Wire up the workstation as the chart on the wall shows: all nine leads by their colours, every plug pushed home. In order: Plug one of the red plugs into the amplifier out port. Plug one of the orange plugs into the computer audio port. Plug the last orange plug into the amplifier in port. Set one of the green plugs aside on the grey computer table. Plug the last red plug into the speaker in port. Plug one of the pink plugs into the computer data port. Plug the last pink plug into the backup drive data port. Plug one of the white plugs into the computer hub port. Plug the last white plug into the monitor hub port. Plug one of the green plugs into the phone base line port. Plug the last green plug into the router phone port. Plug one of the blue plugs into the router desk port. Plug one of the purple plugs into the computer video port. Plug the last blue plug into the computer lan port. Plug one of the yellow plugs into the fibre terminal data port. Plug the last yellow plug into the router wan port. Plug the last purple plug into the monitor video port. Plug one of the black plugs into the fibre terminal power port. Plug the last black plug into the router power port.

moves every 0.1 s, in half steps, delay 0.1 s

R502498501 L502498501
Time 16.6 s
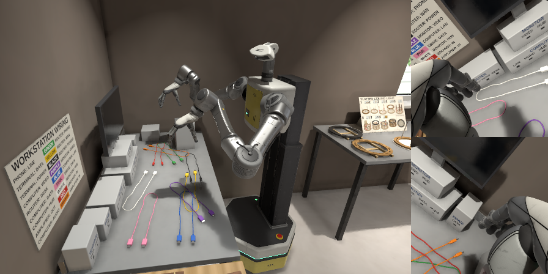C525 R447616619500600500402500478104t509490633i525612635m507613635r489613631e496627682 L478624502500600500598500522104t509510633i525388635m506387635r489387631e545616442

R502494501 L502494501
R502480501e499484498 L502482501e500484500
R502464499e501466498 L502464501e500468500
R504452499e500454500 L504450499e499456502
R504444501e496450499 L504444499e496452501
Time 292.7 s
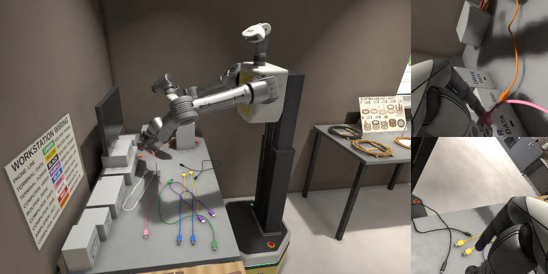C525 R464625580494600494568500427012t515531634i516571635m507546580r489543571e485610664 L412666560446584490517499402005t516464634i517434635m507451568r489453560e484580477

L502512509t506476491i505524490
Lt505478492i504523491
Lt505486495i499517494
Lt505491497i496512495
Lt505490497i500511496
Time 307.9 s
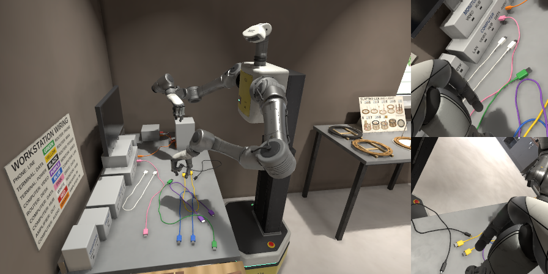C525 R464625580494600494568500427012t515531634i516571635m507546580r489543571e485610664 L477660484497600493593500462019t515474634i516424635m507453580r489457571e564599416

Le531596545
L502498502e523582544
Le509544526
hold
hold
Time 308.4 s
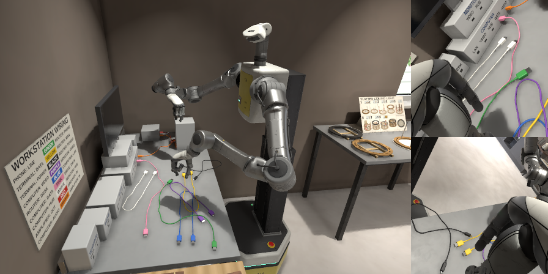C525 R464625580494600494568500427012t515531634i516571635m507546580r489543571e485610664 L477659484497600492593500462019t515474634i516424635m507453580r489457571e572619425

L486500479495494503500
L471498455491488504500
L459498434485482505500
L450498420480476506500
L447500413478472506500
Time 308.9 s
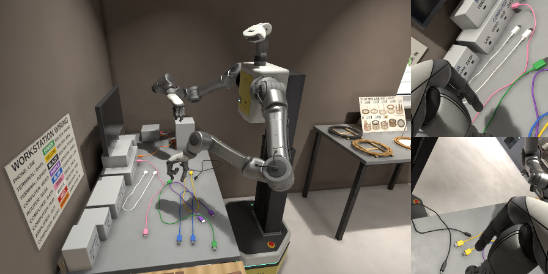C525 R464625580494600494568500427012t515531634i516571635m507546580r489543571e485610664 L469660472496599484596500472019t515474634i516424635m507453580r489457571e569618425

L447500413476470505500
L447506415472468504500
L445512415471466504500
L446526417473468502500
L451540424473470500500
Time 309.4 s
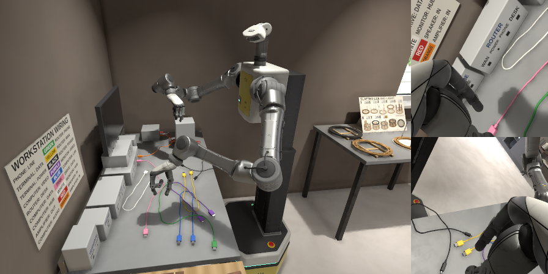C525 R464625580494600494568500427012t515531634i516571635m507546580r489543571e485610664 L454662447501592461600500502019t515474634i516424635m507453580r489457571e558622430

L458552438476474499500
L467558452482480500500
L477552464485486501500
L485540474490490500500
L492520488
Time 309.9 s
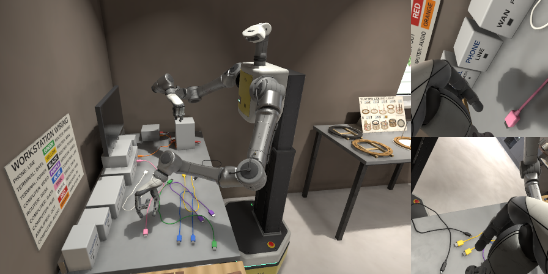C525 R464625580494600494568500427012t515531634i516571635m507546580r489543571e485610664 L445676431512585448598500521019t515474634i516424635m507453580r489457571e548628438

hold
hold
hold
L498526498498506502500
L493550494498510502500e497506505
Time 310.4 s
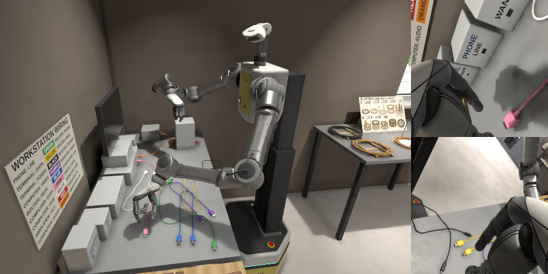C525 R464625580494600494568500427012t515531634i516571635m507546580r489543571e485610664 L444678430512584447598500522019t515474634i516424635m507453580r489457571e548629439

L497554497500508500500
L500542500
L504532501
L502522500
hold
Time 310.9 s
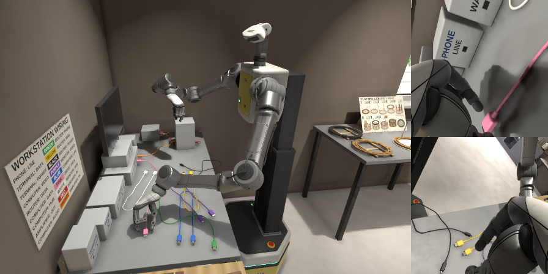C525 R464625580494600494568500427012t515531634i516571635m507546580r489543571e485610664 L443690429510584446598500518019t515474634i516424635m507453580r489457571e548631441

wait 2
L502498500
Lt500499500
Lt501496500i500504500
hold
Lt501496500i500504500
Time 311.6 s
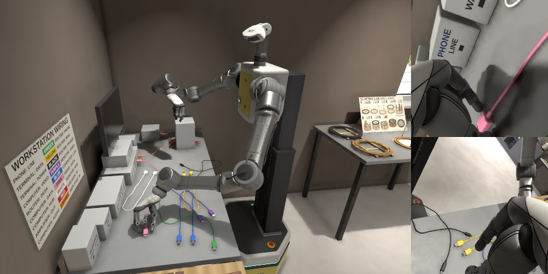C525 R464625580494600494568500427012t515531634i516571635m507546580r489543571e485610664 L443691429509584446598500517016t515472634i516426635m507453580r489457571e548631441

Lt501497500i500504500
Lt500497500i500505500
Lt500497500i500505500
Lt500497500i500505500
Lt501497500i501505500
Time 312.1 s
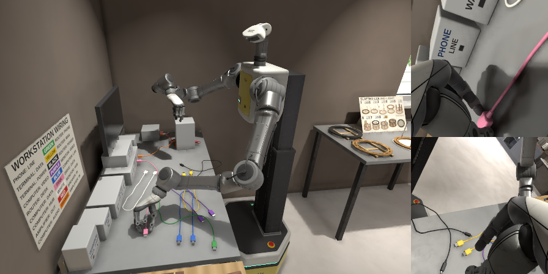C525 R464625580494600494568500427012t515531634i516571635m507546580r489543571e485610664 L443691429509584446598500517008t516467634i516432636m507453580r489457571e548631441

Lt501497500i501506500
Lt500496499i501506498
Lt501487496i502515495m500500497r500500497
Lt502479492i504522491
Lt501486495i502513495m500500496r500500497
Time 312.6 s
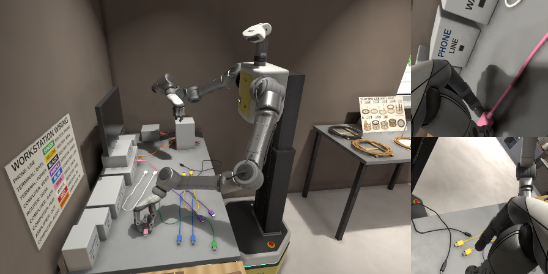C525 R464625580494600494568500427012t515531634i516571635m507546580r489543571e485610664 L443691429509584446598500517005t516465634i517435636m507453578r489456570e548631441

Lt501490497i502511496m500500497r500500497
Lt500491497m500500497r500500497
Lt501490498m500500497r500500497
Lt501490497m500500497r500499497
Lt501489497m500500497r500499497
